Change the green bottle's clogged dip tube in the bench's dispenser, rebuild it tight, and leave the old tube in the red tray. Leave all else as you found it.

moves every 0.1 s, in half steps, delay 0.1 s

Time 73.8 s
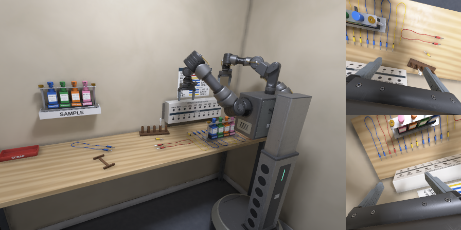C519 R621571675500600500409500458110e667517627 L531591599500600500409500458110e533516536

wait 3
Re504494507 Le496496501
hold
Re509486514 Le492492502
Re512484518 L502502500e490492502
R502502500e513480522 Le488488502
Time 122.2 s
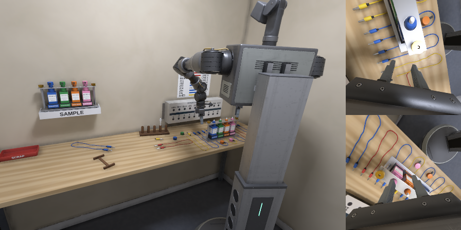C519 R639623613500600500467500406045e687530586 L568635598513599499487501401043e521524574

R518506539500604500500e490504500 L534470487502548510500
R516504540502604500500e490508500 L533470489502546510500
R516504540502606500500e487516498 L530474488504544509500
R516506540500604500500e485518497 L531474490504540509500
R515506536500596500500 L527478490504536507500
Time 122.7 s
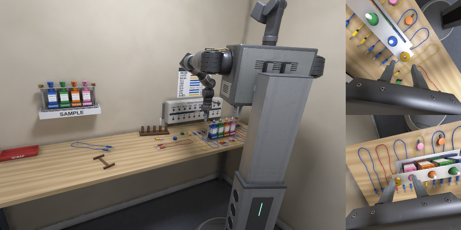C519 R643624623500600500406500467045e684533586 L576628595504600498449500414043e532518577

R514504530500580500500 L521480494503528505500
R508502517500548500500 L511490496503518504500
R502500508502520500500
L500500498
hold
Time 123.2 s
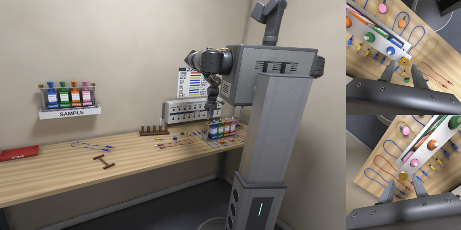C519 R645625628500600500401500514045e682535585 L580625594500600500435500424043e536515577

hold
hold
hold
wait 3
R502522500500500500495 L502520498500500500497
R504542499 L501542496e502542498
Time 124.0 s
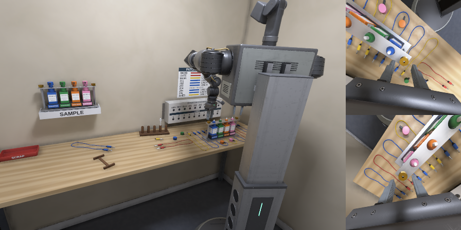C519 R645626628500600500401500513045e682536585 L580626594500600500435500424043e536515577

R504552497 L501550496e497558496
R500540500 L500542500
R498524500 L500524500
hold
hold
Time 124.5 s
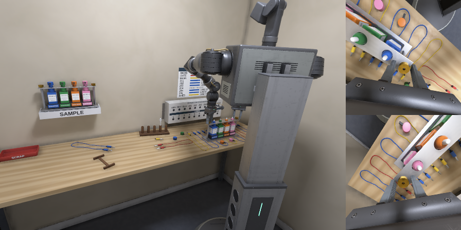C519 R646634628500600500401500513040e680541584 L580634594500600500435500424040e536524577

hold
R502500500500500500460 L500500500500500500460
R500500500
hold
hold
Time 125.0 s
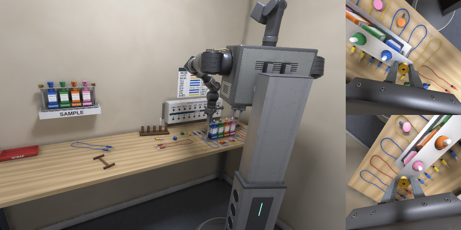C519 R646634628500600500401500513027e680541584 L580634593500600500435500424025e536524577

hold
hold
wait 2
R500500500498484500500 L500498502500484500500
R500500500498464500500 L500498502500464500500
R500498500500440500500 L500498502502440500500
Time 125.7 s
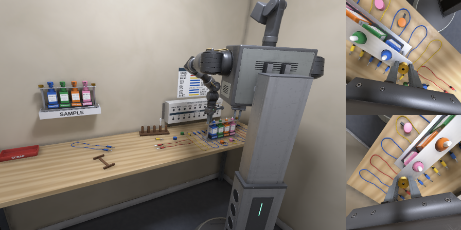C519 R646634628500600499400500502026e679540584 L580634593500600500443500418025e536525577

R500498500500422500500 L500498502502420500500
R502498500500402500500e495476505 L500498502502398500500
R502498500502384500500 L500498502500384500500
R502498500502376500500 L500498500500376500500
R502498500500372500500 L500498500500372502500
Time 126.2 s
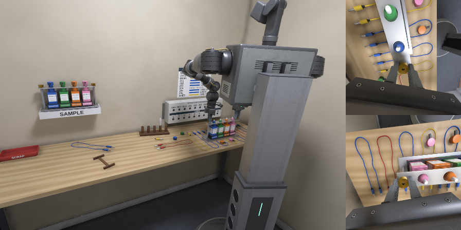C519 R646634628500600500432500426025e678535585 L580634593500600500526500403025e532532575

R502498500500372500500e489468506 L502498500500372502500
R502498500500372500500 L502498498500372500500
R502498500500372500500 L502498498500372500500
R502498500502372500500e496488503 L502498498500372500500
R502498500502370500500e500496500 L502498498500372502500e499512496
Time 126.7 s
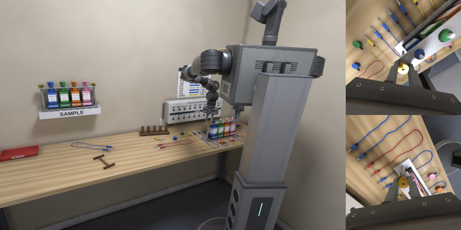C519 R646634628500600500534500406025e676529587 L579634594500600500598500478025e529540572

R502498500502372500500e500500500 L504498497500372502500e502502500
R502498500502372500500e498498500 L504498497500372502500e502496502
R500498500500372500500e500498500 L504498497500370500500e502502500
R500498500500372500500e502498500 L505498497500372500500e504500499
R500498500500372500500e502500500 L505498497500372500500e504498501
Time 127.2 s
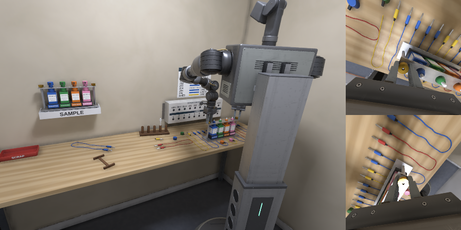C519 R646634628500600500599500486025e676529587 L579634594500600500565500576025e528540572

R500498500500370500500e502498500 L505498497500372500500e504500501
R500498500500370502500e500498500 L506498499500372500500e507496503
R500498500500372500500e500498500 L506498499500372500500
R500498500500374500500e500500500 L506498499500374500500e506500501
R500498500500370500500e502500500 L506498501500370500500e504500501
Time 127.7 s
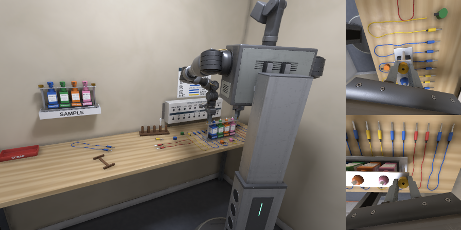C519 R646634628500600500559500581025e677529587 L579634593500600500463500593025e528541572

R500498500500370500500e500500500 L506498501500372500500e507494503
R500498500498372500500e498498500 L506498501500372500500e506502499
R500498500498380500500 L507498503500380500500e504498501
R500498500500420500500 L505498503500420500500
R500498500500464500500 L505498503500464500500
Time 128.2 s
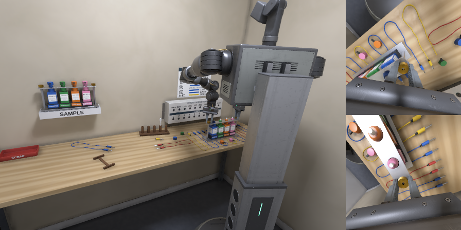C519 R646634628500600500465500594025e676528587 L579634593500600500402500521025e529540572

hold
hold
hold
R500498500500500500513 L505498503500502500513
hold
hold
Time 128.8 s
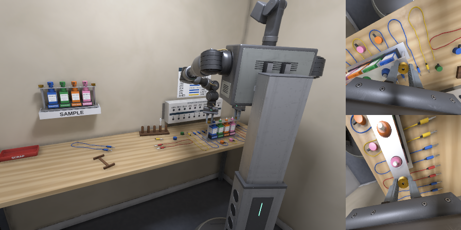C519 R646634628500600500462500592026e676527587 L580634593500600500401500517032e529541572

hold
L500502498
hold
R500500498500526500500 L500500498500526500500
R502500500500572500500 L500500500500572500500e503478505
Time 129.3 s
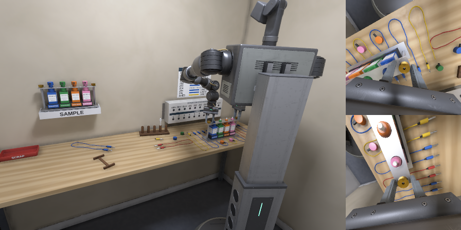C519 R646634628500600500467500594038e676528587 L580634593500600500403500523038e529540572

R502500500500610500500 L500500500500610500500
R502502500500626500500 L500500500500626500500
R500502500500630500500 L502498500500628500500e510466510
R500500500500628500500 L500498500500628500500
R500498500500628500500 L500498498500628500500
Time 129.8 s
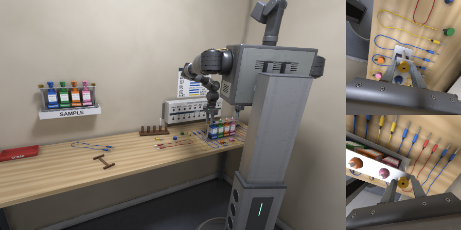C519 R646634628500600500563500578038e678534586 L580634594500600500468500595038e532533575

R500500498500626500500 L498500498500628500500e516464509
R500500500500626500500 L500500500500626500500
R500500500500628500500 L500500500498628500500
R502500500500628500500 L500498500500628500500e511484504
R500500500500628500500 L500498500500628500500e502494502
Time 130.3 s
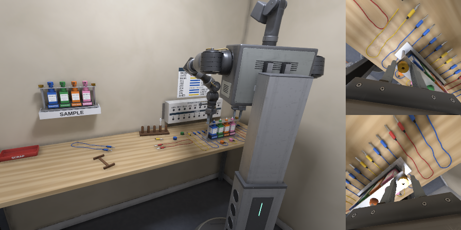C519 R646634628500600500598500480038e679540584 L580634594500600500569500572038e536525576

R500500498500626500500 L498500498500628500500e500498500
R498500498500628500500 L498500500500628500500e500500500
R500500500500628500500 L500500500500628500500e498502498
R500500500500628500500 L502500500500628500500e498504498
R500500500500628498500 L500500500500628500500e500500500
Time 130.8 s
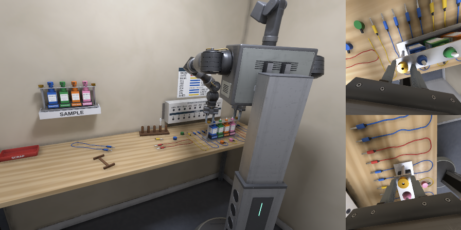C519 R646634628500600500528500404038e680546582 L580634593500600500596500472038e535526576

R500500498500626498500 L500500500500628500500e500498500
R500500498500628500500 L500500500500628500500e502498500
R500498500500628500500 L500500500500628500500e500500500
R500500500500628500500 L500498500500628500500e498502498
R500500500500628500500 L500500498500630500500e498502498
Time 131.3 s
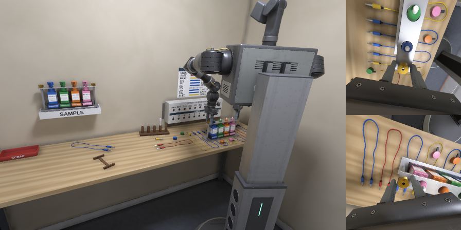C519 R646634628500600500428500430038e678549581 L580634594500600500520500402038e536525576

R498500500500628500500 L500500498500628500500e500500500
R500500500500628500500 L500500500498628500500
R500500498500602500500 L500498500498602500500
R502500498500556500500 L500498500500556500500
hold
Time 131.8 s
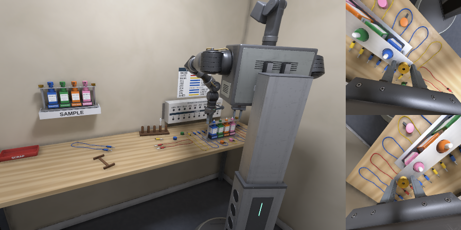C519 R646634628500600499401500513038e678552579 L580634593500600500436500423038e537523577

hold
hold
hold
hold
R500498502500500500462 L500500500500500500462
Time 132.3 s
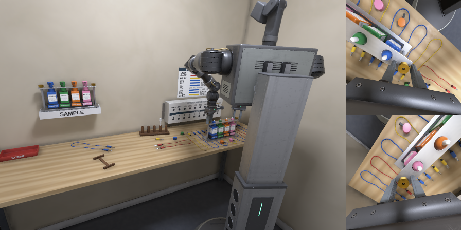C519 R646634628500600499401500514038e678552579 L580634593500600500435500424038e537523577

hold
L500500500
hold
hold
hold
R500500498500474500500 L502500502500474500500
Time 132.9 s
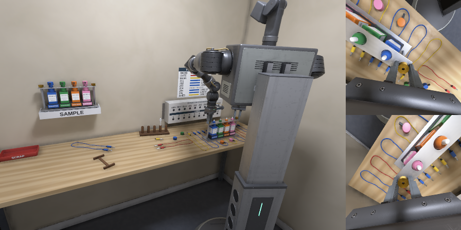C519 R646634628500600499401500514026e678552580 L580634593500600500435500424027e537523577

R500500498500426500500 L502500502500428500500
R500500498500388500500 L502500502500388500500
R500500498500372500500 L502500502500372500500
R502500498500372500500 L502500500502370500500
R502500500500372500500 L502500500502370500500
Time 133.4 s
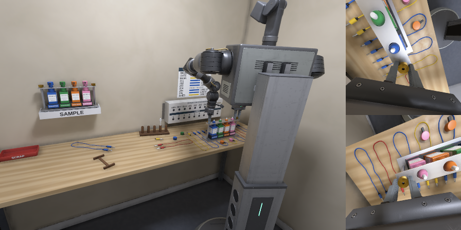C519 R646634628500600500418500443026e678550581 L580634593500600500503500400027e533529575

R502500500500372500500 L502500500502372500500
R502500500500372500500 L502500500500370500500
R502500500500374500500 L502500500500370500500
R502500500500374500500 L502500498500372500500
R502500500500370500500 L502500498500370500500
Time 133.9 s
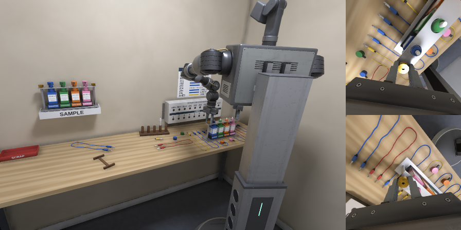C519 R646634628500600500512500401026e679546582 L579634594500600500590500456027e530538573

R502500500500370500500 L504500497500370500500e497512496
R502500502500372500500 L504500497500370500500
R502500502500372500500 L504500497500372500500e502498502
R502500502500374500500 L504500497500372500500e502500500
R500500502502372500500 L505500497500370500500e502496502
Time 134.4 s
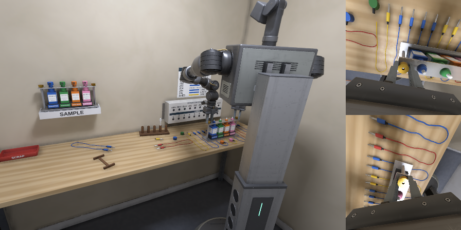C519 R646633628500600500594500465026e679541584 L579634594500600500580500560027e529540572

R500500502502372500500 L506500499500370500500e502498500
R500500502500372500500 L506500499500372500500e502502500
R500500502500372500500 L506500499500370498500e500502500
R500500502500372500500 L506500499500370498500e498504498
R500500502500372500500 L506500501500370498500e500498500
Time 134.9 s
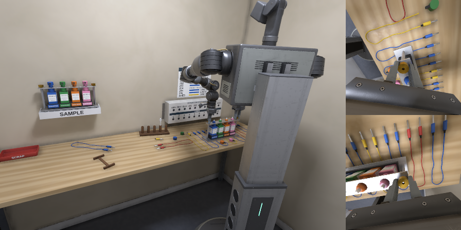C519 R646633628500600500574500567026e679536585 L579634593500600500484500599027e529540572

R500500500500372500500 L506500501502372500500e500500500
R500500500500374500500 L506500501502372500500e500498500
R500500500500372500500 L506500501502370500500
R500500500500398500500 L504500501500396500500
R500500500500442500500 L504500501500442500500e499508496
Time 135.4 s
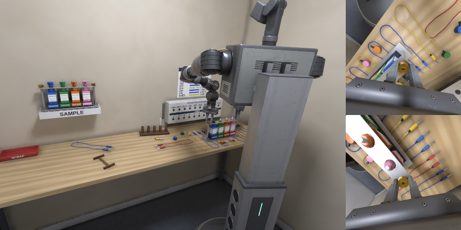C519 R646633628500600500476500597026e677529587 L579633593500600500406500533027e529541571

hold
L504500501502496500500
hold
hold
R500500500498502500512 L504500501500500500511
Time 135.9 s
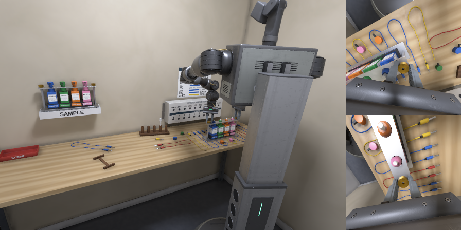C519 R646633628500600500461500592026e677529587 L579633593500600500402500518027e528541572

hold
R500500500500500500500
hold
R500500500500508500500 L498500500500508500500
R500500498500548500500 L498500500500548500500
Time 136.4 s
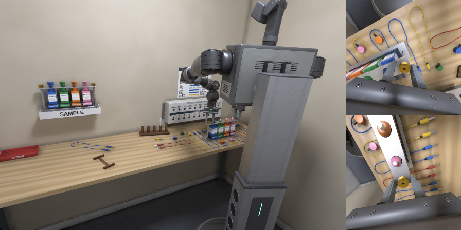C519 R646633628500600500463500593038e677529587 L580634593500600500402500519038e529541572

R500500498500594500500 L500500500500594500500
R502500500500622500500 L502500500500620500500e506472509
R502500502500628500500 L502500500500628500500
R500500500500628500500 L500498500500628500500e510464510
R500500500500628500500 L500498498498628500500
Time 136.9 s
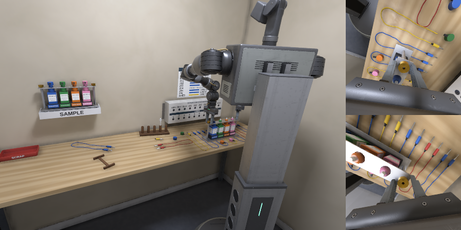C519 R646634628500600500553500585038e679535585 L580634593500600500457500590038e530535574

R500500500500628500500 L498498500500628500500
R500500500500626500500 L500500500500628498500e514466509
R500500500500628500500 L500500500500628500500
R500500498500628500500 L500500500500628500500
R502500498500628500500 L500500500500628500500e513480505
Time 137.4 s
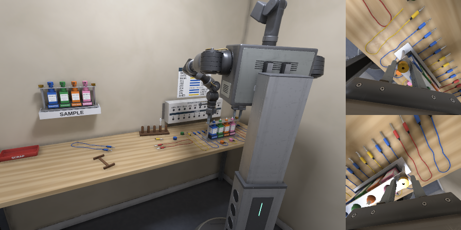C519 R646634628500600500600500491038e680541584 L580634593500600500561500580038e534527576

R500500500500628500500 L500500500500628500500
R500500500500628500500 L500498500500628500500e504494501
R498500500500628500500 L500498500500628500500e498502498
R498500498500628500500 L500500500500628500500e498504498
R500500498500626500500 L500500500500628500500e500502500
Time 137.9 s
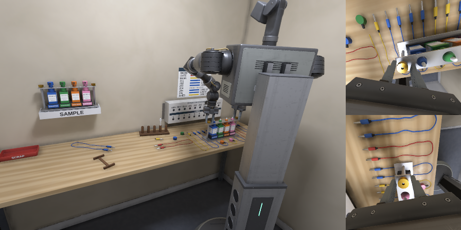C519 R646634628500600500539500408038e680546582 L580633594500600500599500483038e535525576

R500500500500628500500 L500500498500630500500e498504498
R502500500500628500500 L500500500500628500500
R500500500500628500500 L500500500500626500500e502498500
R500500498498626500500 L500500500500626500500e496504499
R500500500500628500500 L500500498500628500500e496504499
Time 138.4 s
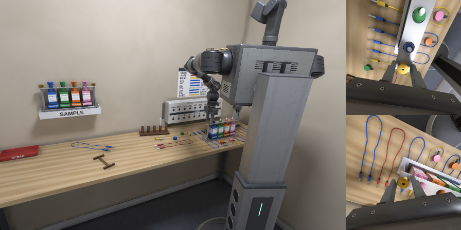C519 R646634628500600500436500423038e679550581 L580634593500600500531500405038e535525576

R498500500500628500500 L498500500500630500500e500500500
R500500500500628500500 L500500500500628500500e502498500
R500500498500620500500 L500500500500622500500e502500500
R500500498500580500500 L500500500500580500500
R500498500500534500500 L500498500500534500500
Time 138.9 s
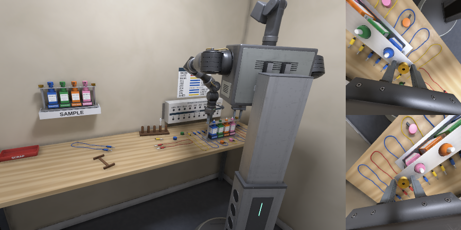C519 R646634628500600500400500510038e678553579 L580634594500600500438500422038e535525576

hold
R500500500
hold
R500500500500500500462 L500500500500500500463
hold
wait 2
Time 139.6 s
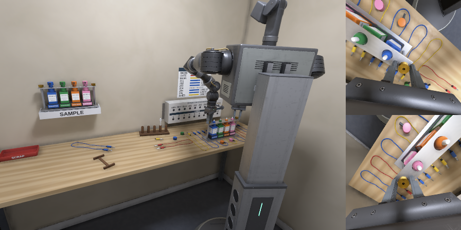C519 R646634628500600500401500513027e678553579 L579634593500600500435500424027e536524576

hold
hold
R500500500500474500500 L502500502500474500500
R500500500500428500500 L502500502500426500500
R500500500500388500500 L502500502500388500500
R500500500500374500500 L502500500500374500500
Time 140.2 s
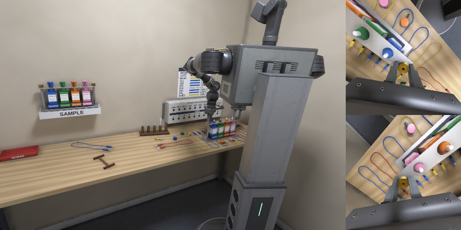C519 R646634628500600500401500483027e678552580 L580634593500600500461500408027e534528576

R500500500500372500500 L502500500500372500500
R502500500500372500500 L502500500500370500500
R502500500500372500500 L502500500500370500500
R502500500500372500500 L502500500500372500500
R502500500500372500500 L502500500500372500500
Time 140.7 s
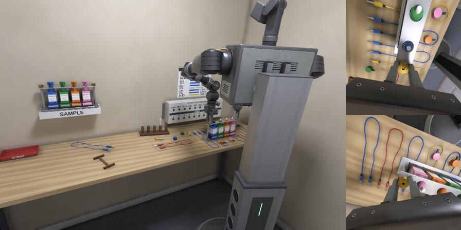C519 R646634628500600500469500405027e679548581 L579634594500600500564500423027e530536573

R500500500500372500500 L504500499500372500500
R500500500500372500500e504476509 L504500499502372500500e497510496
R500500500500372500500 L504500499500372500500
R500500500500372500500 L504500499500372500500e502498502
R500500500500372500500 L504500499500372500500e502498500
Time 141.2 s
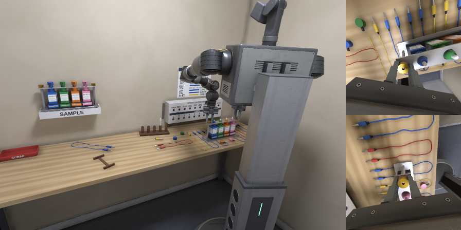C519 R646633628500600500570500429027e680543583 L579633594500600500598500521027e529540572

R500500500500372500500 L504500499500372500500e504496501
R500500500500372500500 L504500499500370500500e504498501
R500500500500372500500 L504500499500370500500e502502500
R500500500500372500500 L504500499500372500500e502502500
R500500500500372500500 L504500499500374500500e502504500
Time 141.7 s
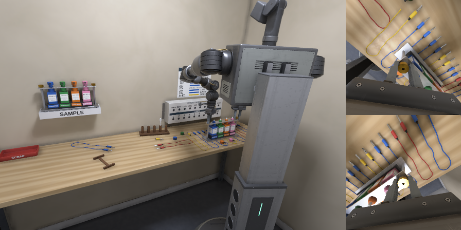C519 R646633628500600500596500529027e679538585 L579633593500600500526500596027e529539572

R500500500500372500500 L504500499500372500500e502498502
R500500500500372500500 L506500499500370500500e502500500
R500500500500372500500 L504500501500372500500e504500501
R500500500500370500500 L504500501500372500500e502498500
R500500500500370500500 L504500501502370500500e500500500
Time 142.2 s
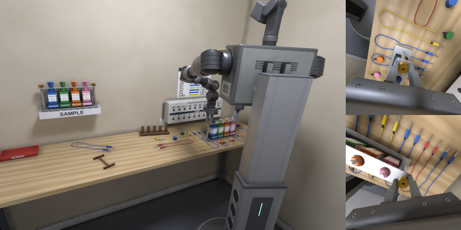C519 R646633628500600500518500598027e678531586 L579633593500600500427500568027e529539572

R500500500500398500500 L504500501502398500500
R500500500500444500500 L504500501500444500500
L504500501500482500500
hold
hold
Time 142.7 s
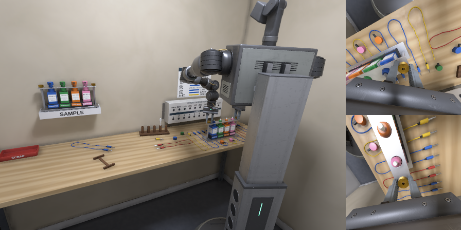C519 R646633628500600500462500592027e676528587 L579633593500600500401500517027e529541572

R500500500500500500511 L504500501502502500511
hold
hold
hold
hold
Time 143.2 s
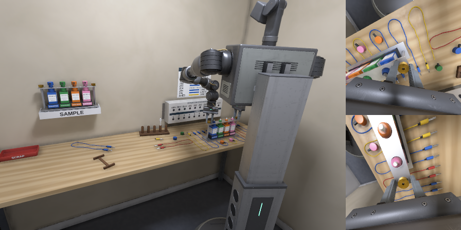C519 R645633628500600500462500592038e676528587 L579633593500600500401500517027e529541572

hold
hold
hold
R500498500500508500500 L498500498500508500500
R500498500500548500500 L498500500500548500500
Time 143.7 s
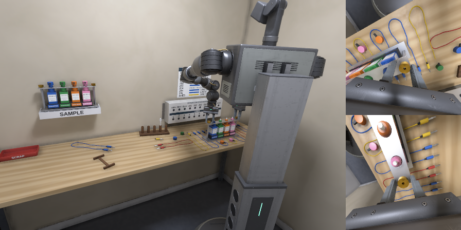C519 R646633628500600500462500593038e676528587 L580633593500600500402500518038e529540572

R500500500500594500500 L500500500500594500500e506474509
R502502500500622500500 L502500500500622500500
R502500500500628500500 L502498500498628500500
R502500498500628500500 L502498500498628500500e512466508
R500500500500628500500 L500498500500628500500
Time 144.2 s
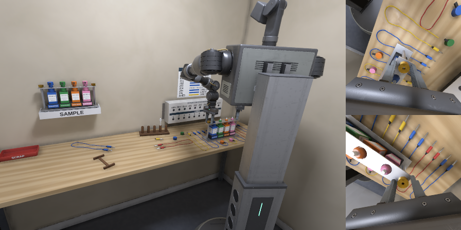C519 R646633628500600500544500590038e679534586 L580633594500600500448500585038e531534574

R500500500500628500500 L498500498500628500500
R500500500500626500500 L500500498500626500500e516466509
R500500500500628500500 L500500500500628500500
R500500500500628500500 L500500500500628500500
R500500500500630500500 L500500500500630500500e511482504
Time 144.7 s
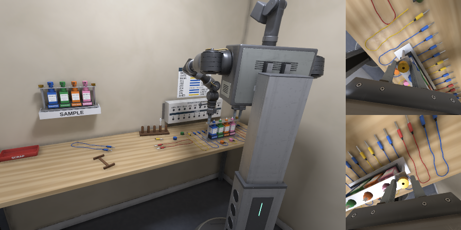C519 R646633628500600500600500503038e680541584 L580634593500600500551500586038e535526576

R500500498500628500500 L500498500500628500500e502496500
R500500498500628498500 L498500498500628500500e498504498
R498500500500626498500 L498500500500628500500e500500500
R498500500500628500500 L500500500500628500500e500500500
R500500498500628500500 L500500500500628500500e502498500
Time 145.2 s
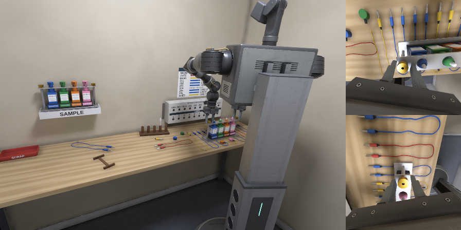C519 R646633628500600500549500413038e679545582 L580633593500600500600500494038e535525576

R502500500500630500500 L500500500500628500500e500500500
R502500500500628500500 L500498500500628500500e498502500
R500498500500628500500 L500498500500630500500e502498500
R500500498500628500500 L500500500500628500500e502498500
R498500498500628500500 L500500500500630500500e500502500
